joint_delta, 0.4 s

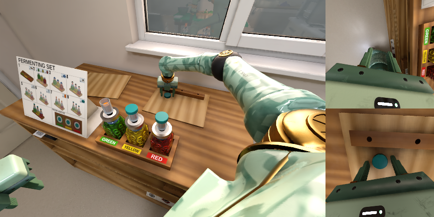R joints 92 47 -107 55 114 -77 76, 597 -471 23, 9 -10 -99, -71 -70 1, 60. L joints 124 39 -115 130 114 -85 118, 403 149 168, 17 2 -98, 9 -100 0, 40. Torso joints 301. Base. Head -40 45. Camera 143 -52 519, 54 -45 -71, -64 -77 0

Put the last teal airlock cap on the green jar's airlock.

R505498489499506505497469 B500500500
